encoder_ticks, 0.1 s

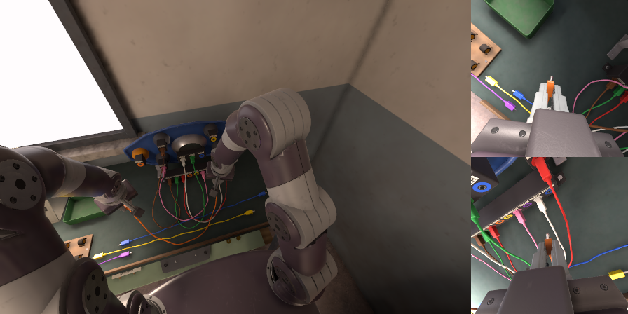R joints -17 23 2 126 -3 9 37, 439 -75 89, 31 9 -95, -27 -94 -18, 12. L joints 4 11 6 131 -35 17 60, 407 252 122, 28 19 -94, 53 -85 -1, 12. Torso joints 644. Base. Camera 18 -22 698, 64 -19 -75, -29 -96 0
1855,2314,2068,3487,2014,2155,2475,12,2096,2176,2114,3542,1653,2241,2727,12,644,0,0,2048

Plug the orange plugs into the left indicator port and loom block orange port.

1876,2332,2136,3401,2450,2158,1949,0,2090,2206,2075,3524,1753,2237,2554,0,644,0,0,2048
